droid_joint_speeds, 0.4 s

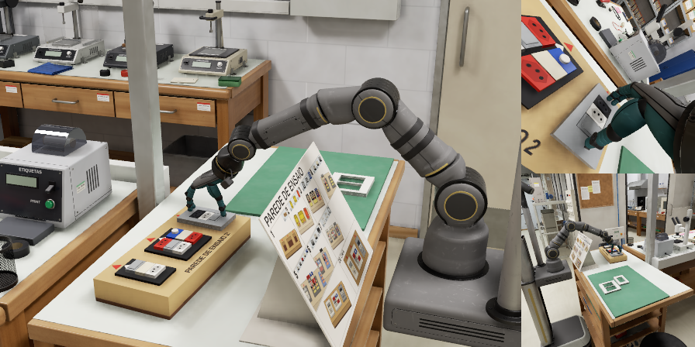R joints -5 37 -5 81 -16 26 17, 638 -3 86, -1 -13 -99, 100 -8 0, 75, tips 13 -4 104, 18 83 105, 3 83 105. Torso joints 585. Base. Camera 12 1375 793, 31 -87 -38, -94 -33 0

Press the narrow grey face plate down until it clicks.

[0.26, 0.02, 0.25, 0.01, 0.20, -0.07, -0.21, 0.08, 0.000, 0.000, 0.000, 0.000, 0.000, 0.000, 0.000, 0.000, 0.000, 0.000, 0.000, 0.000, 0.000]
